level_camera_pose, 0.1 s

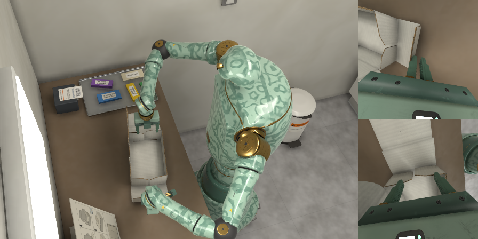R -63 1619 1090, 3 100 0, 99 -3 12, 79. L -32 1631 733, -5 94 35, 10 35 -93, 10. Base. Camera 1705, 4 81 58, 100 -5 0
R484905522503600500599497512079 L492908433495594535510535407010 B500500500

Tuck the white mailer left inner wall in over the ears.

R484907523503600500599497512079 L491905440493587548510548413045
